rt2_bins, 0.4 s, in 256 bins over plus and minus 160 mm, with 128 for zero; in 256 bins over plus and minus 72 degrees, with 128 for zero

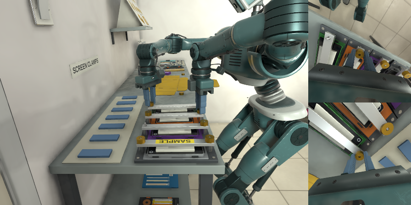R 492 85 57, -1 -1 -100, 67 74 -1, 25. L 307 202 57, 0 -1 -100, -13 99 -1, 25. Base. Camera 487 897 343, -1 -94 -34, -100 4 -7

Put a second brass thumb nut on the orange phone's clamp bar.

0 128 129 128 128 127 47 223 128 128 128 128 127 42 224 128 128 128
